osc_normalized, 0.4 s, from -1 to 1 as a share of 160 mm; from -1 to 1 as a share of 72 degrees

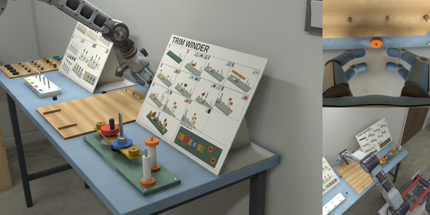R 324 -769 864, 1 -53 -85, 100 1 1, 44, tips 18 -30 131, 18 30 131, -18 30 131, -18 -30 130. Base. Camera -1006 -37 1335, 81 -47 -35, -51 -86 -4

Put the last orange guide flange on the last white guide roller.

[0.000, -0.063, -0.127, 0.000, 0.000, 0.000, 0.30, 0.000, 0.000, 0.000, 0.000, 0.000, 0.000, 0.000, 0.000, 0.000, 0.000, 0.000, 0.000, 0.000, 0.000, 0.000]
